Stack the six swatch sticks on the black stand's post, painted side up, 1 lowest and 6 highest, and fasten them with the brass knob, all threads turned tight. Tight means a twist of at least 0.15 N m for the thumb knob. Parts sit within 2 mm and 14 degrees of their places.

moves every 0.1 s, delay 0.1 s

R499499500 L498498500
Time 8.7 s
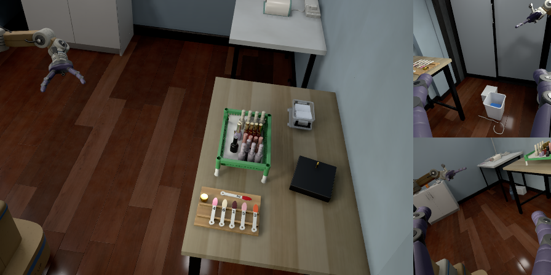C543 R359725396538507592582543463126t500426646i500574647e280732342 L379724554532507406406509468126t500575646i500426647e295714610

R499497500 L498497500
R498494500e501495500 L498494500e502497499
R498489500e501490501 L499489499e503494498
R498484500e501484501 L498484499e503489498
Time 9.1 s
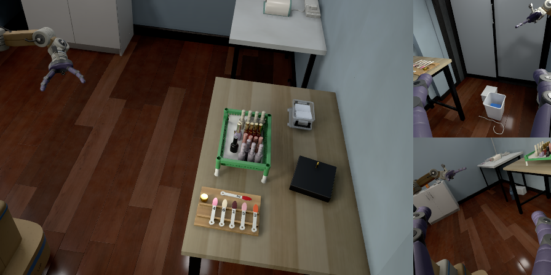C543 R359723396538507592582543463126t500426646i500574647e280731342 L379723554532507406406509468126t500575646i500426647e295713610

R499480500e502480501 L498480500e503484498
R499476500e502477501 L498476500e503480499
R499474500e502477501 L498473499e503480499
R499473499e502477500 L498472499e503480499
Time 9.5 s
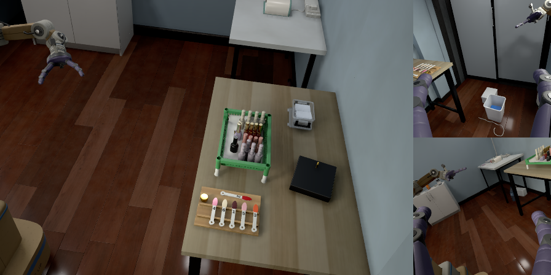C543 R359714396538507592582543463126t500426646i500574647e280723343 L379714554532507406406509468126t500575646i500426647e296707610

R499475499e502478501 L498475500e502480499
R498478500e502479501 L499478500e502480499
R498480500e501479501 L499480500e502480499
R499480500e501478501 L498479500e502480499
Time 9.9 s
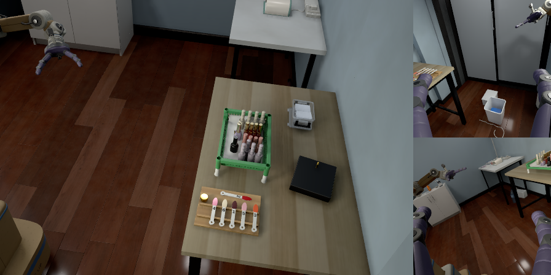C543 R359704396538507592582543463126t500426646i500574647e281714343 L379704554532507406406509468126t500575646i500426647e297699609

R499478500e501478501 L498477499e502480499
R499478500e501478501 L498478499e502480499
R498478500e501478501 L498478500e502480499
R498477500e501478501 L498476500e502479499
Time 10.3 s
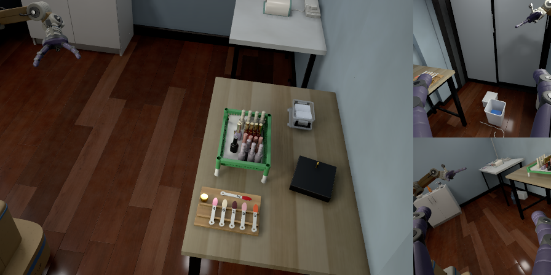C543 R359696396538507592582543463126t500426646i500574647e281705343 L379695554533507406406509468126t500575646i500426647e297691609

R499478500e501478501 L498477499e502478499
R499479499e502478500 L498478499e502479499
R499479499e501478500 L499478500e502480499
R498479500e501479500 L499479500e502480499
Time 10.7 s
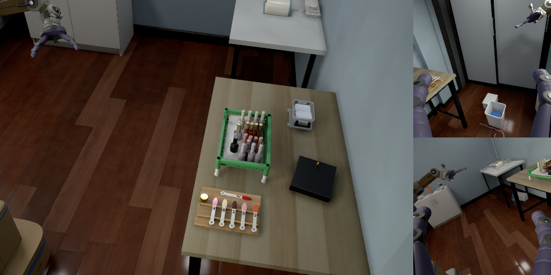C543 R359686396538507592582543463126t500426646i500574647e281696343 L379686554532507406406509468126t500575646i500426647e298682609

R498479500e501480501 L498479499e502481499
R498478500e502479501 L498478499e502480499
R499478500e502478501 L498478500e502480499
R499478500e502478500 L498478500e502480499
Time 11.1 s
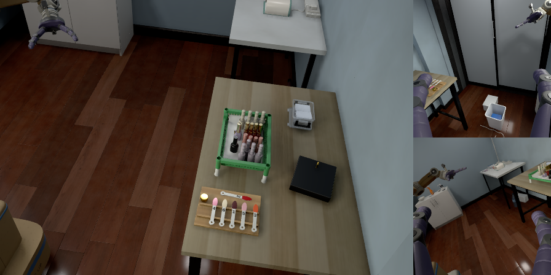C543 R359678396538507592582543463126t500426646i500574647e281687343 L379677554532507406406509468126t500575646i500426647e298673608

R499478499e502478500 L498478499e502480499
R498479499e501479501 L498478499e502480499
R498479500e501479501 L498478499e503480499
R498477500e502478501 L498477500e503480499
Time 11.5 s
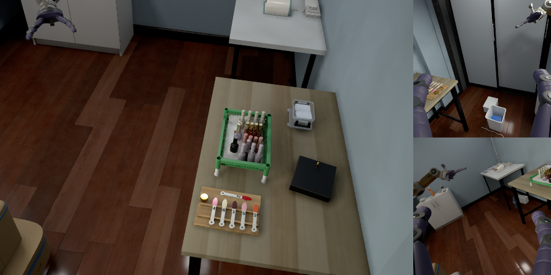C543 R359669396538507592582543463126t500426646i500574647e281678344 L379669554532507406406509468126t500575646i500426647e298665608

R499478500e502478501 L498478500e503480498
R499483500e501479501 L498482499e503481498
R498487500e500483501 L498486499e503484498
R498491500e501490501 L498491500e503491499
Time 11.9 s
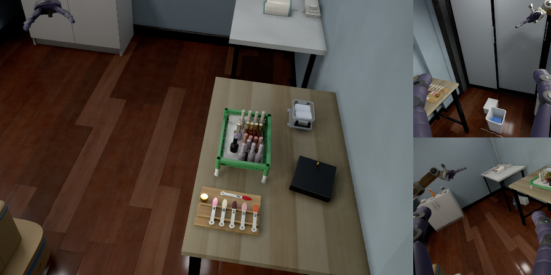C543 R359661396538507592582543463126t500426646i500574647e281669344 L379661554532507406406509468126t500575646i500426647e299657607

hold
hold
L499497499
hold
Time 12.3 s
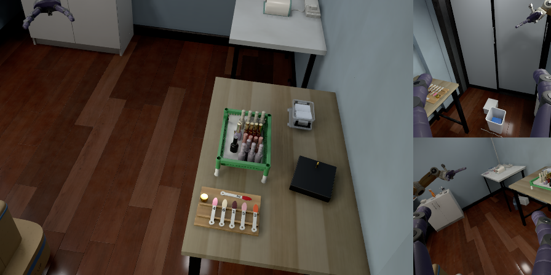C543 R359660396538507592582543463126t500426646i500574647e281667344 L379660554532507406406508468126t500575646i500426647e299655607

hold
hold
B502503497
B504507493
B507512488
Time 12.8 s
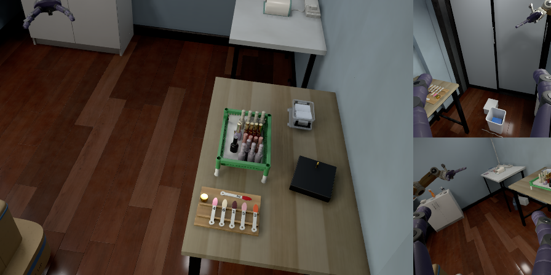C543 R359660396538507592582543463126t500426646i500574647e281667344 L380659554532507405405509469126t500575646i500426647e300655607

B510517483
B513522478
B515527474
B518531469
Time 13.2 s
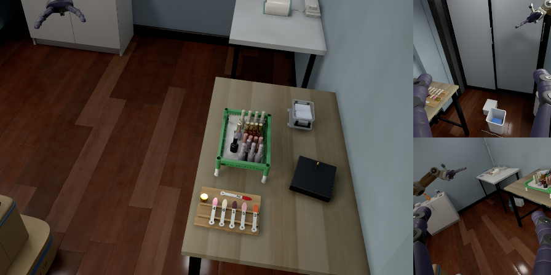C543 R360660397543507590580543458126t500426646i500574647e280666350 L390659554527507404404509474126t500575646i500426647e312655611

B521535465
B524539461
B526544456
B528548452
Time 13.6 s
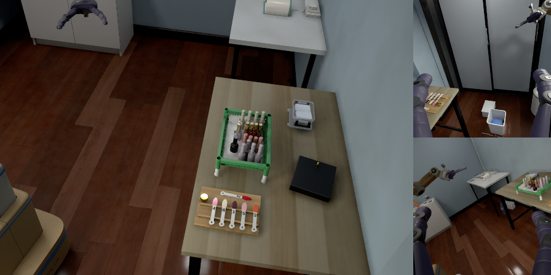C543 R363660401553507585575543450126t500426646i500574647e278666361 L409659554516507402402509484126t500575646i500426647e337655619

B530550450
B533553447
B534555444
B536558441
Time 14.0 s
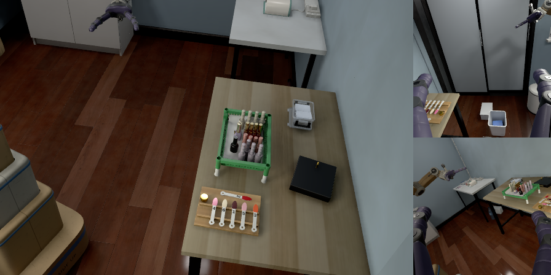C543 R368660406565507576566543439126t500426646i500574647e278666379 L437659550501507400400509500126t500575646i500426647e374655625

B537559440
B539561438
B539562437
B540563436
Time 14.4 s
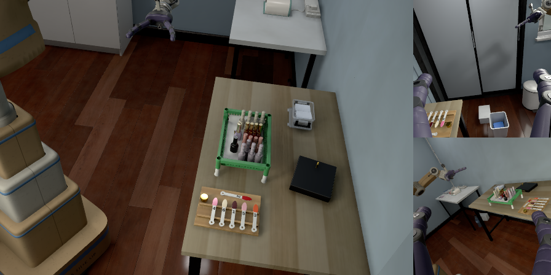C543 R375660410578507563554543428126t500426646i500574647e281666400 L469659539483507402402509518126t500575646i500426647e419655624

B540564435
B540563436
B540564435
B539562437
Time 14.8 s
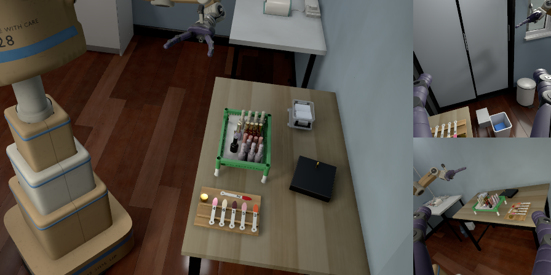C543 R383660413588507546539543419126t500426646i500574647e289666421 L500659522464507407407509536126t500575646i500426647e468655614

B539561437
B539561438
B536559441
B536558441
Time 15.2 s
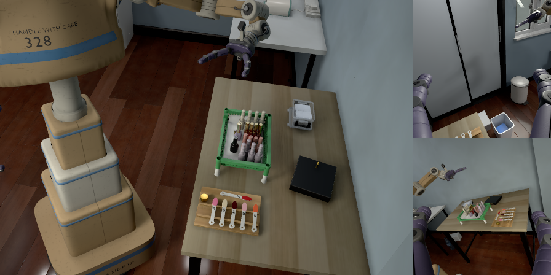C543 R391660414595507529524543413126t500426646i500574647e300666440 L526659499447507415416509553126t500575646i500426647e512655596

B534555444
B533553446
B531550449
B528546453
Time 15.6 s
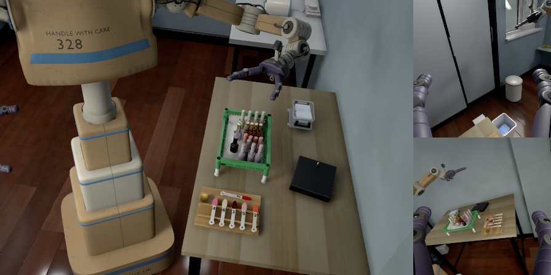C543 R398660414599507513509543410126t500426646i500574647e313666455 L546659476434507425425508566126t500575646i500426647e548655574

B526544456
B524540461
B521535465
B518530470
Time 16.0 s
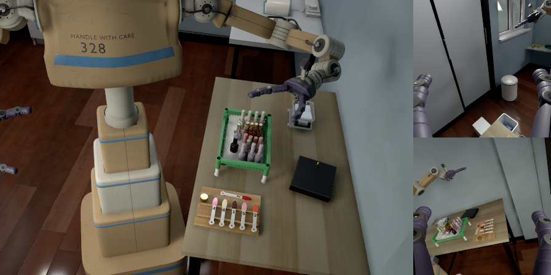C543 R404660413600507501498543410126t500426646i500574647e324666465 L558660456425507434434508575126t500575646i500426647e573655552

B516527473
B513522478
B509517483
B507512488
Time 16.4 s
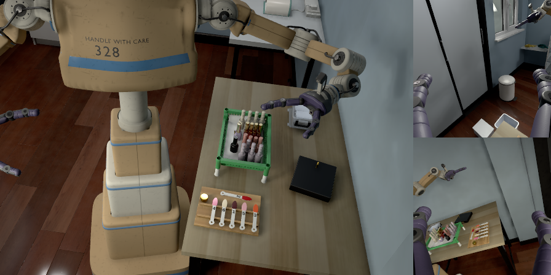C543 R407660412600507493491543410126t500426646i500574647e332666470 L563659444421507440440508580126t500575646i500426647e587655537

B504507493
hold
hold
hold
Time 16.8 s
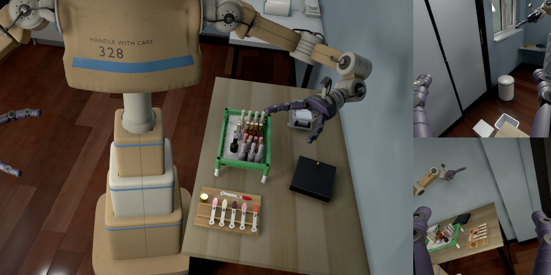C543 R407660412599507492489543410126t500426646i500574647e334666472 L565659441420507441441509581126t500575646i500426647e591655532

hold
hold
hold
hold
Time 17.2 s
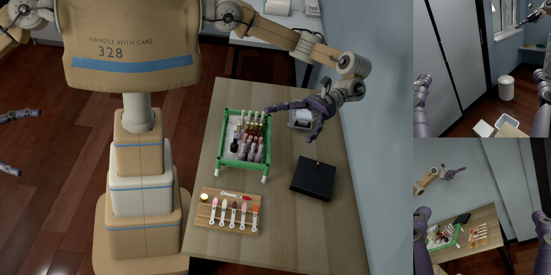C543 R407660412599507492489543410126t500426646i500574647e335666472 L564659441420507441441509581126t500575646i500426647e591655532

hold
L496505498501498498500t500492500i500509500
L493513493503495496500t500488500i500512500
L490521490505492495500t500489500i500511500
L488527490506491494500t500491500i500511500
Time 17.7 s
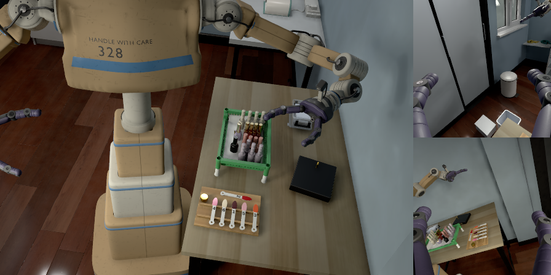C543 R407660412599507492489543410126t500426646i500574647e335666472 L563664438423512437438508578112t500565646i500436647e590657532

L487530492507490493500t500494500i500511500
L487532495508489493500t500495500i500511500
L488532499507489494500t500495500i500511500
L489533502507489494500t500493500i500511500
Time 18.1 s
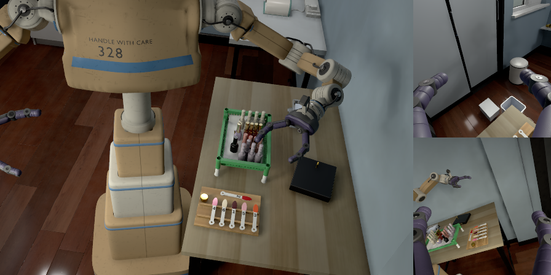C543 R407660412599507492489543410126t500426646i500574647e335666472 L558678434435526429428506569092t500557646i500448647e586666535

L490534504507490494500t500492500i500511500
L491535506507490495500t500492500i500511500
L492533507507491496500t500492500i500512500
L493533509507492496500t500492500i500512500
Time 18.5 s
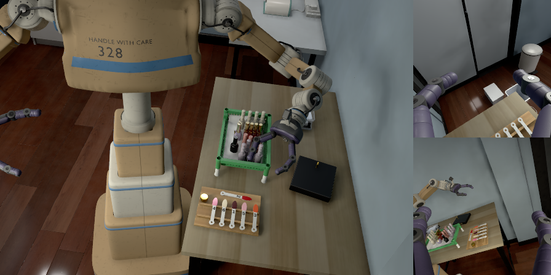C543 R407660412599507492489543410126t500426646i500574647e335666472 L554693435448537423419506558069t500547646i500461647e580674541

L493534510507492496500t500492500i500512500
L493533511507492497500t500491500i500513500
L494534512507492497500t500488500i500513500
L494534513507493497500t500488500i500506500
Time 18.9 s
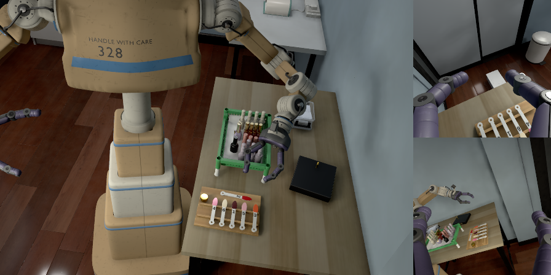C543 R407660412599507492489543410126t500426646i500574647e335666472 L552708439459548422413504548044t500537647i500476647e574680547

L495534513507493497500t500487499i500506499
L495533514506493497500t500487499
L495532515506493498500t500496499i500508498
L495532516507493498500t500488495i500522491
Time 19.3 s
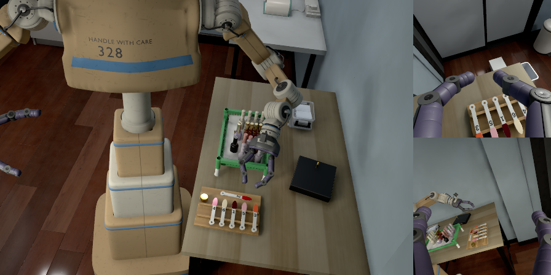C543 R407660412599507492489543410126t500426646i500574647e335666471 L550723445469557424408503540021t500520646i500483646e567685552

L495532516507493498500t500497499i500504499
L496532516507494498500t500487496i500514494
L496532517507494498500t500502503i500488505
L496532518507494498500i500489504
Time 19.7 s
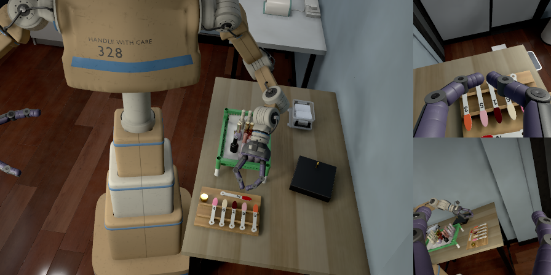C543 R407660412599507492489543410126t500426646i500574647e335666471 L548738451477565427405502531000t500511643i500497642e560688557

L496530518507493498500
L496530518508493499500
L496527517507494499500
L496523516506495499500
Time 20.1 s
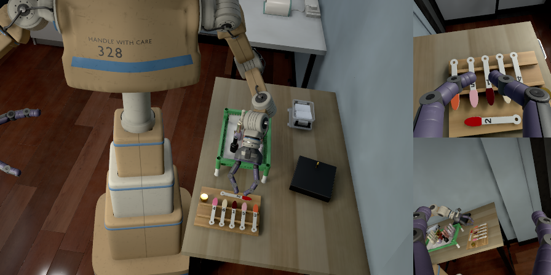C543 R407660413599507492489543410126t500426646i500574647e335666471 L546751458485573433402500522015t500516646i500484646e552691560

L497517513505497499500
L498512510503498499500
L499507506
L500501502501499500500
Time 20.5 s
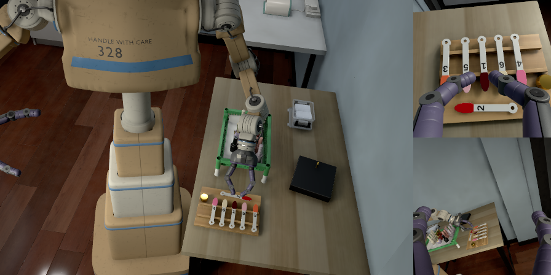C543 R407660412599507492489543410126t500426646i500574647e335666471 L545759463489577437402500518016t500516646i500484646e547692562

hold
L500498501500500500500
L500500500
L499506494
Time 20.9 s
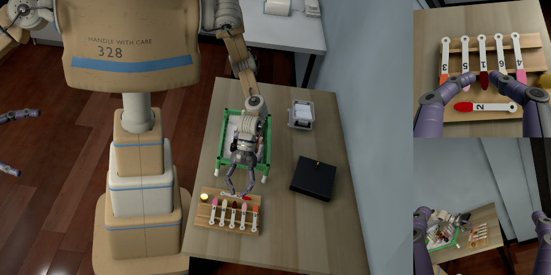C543 R407660412599507492489543410126t500426646i500574647e335666471 L545759463489577437401500517016t500516646i500484646e546692562

L497513487500499500500
L495518481
L494521479500499500500
L496520484499498500500
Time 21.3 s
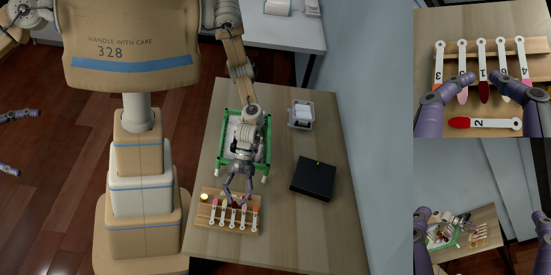C543 R407660412599507492489543410126t500426646i500574647e335666471 L544766457490577437401500516016t500516646i500484646e544696557

L498518491
L499514496
L501509499
L501504500
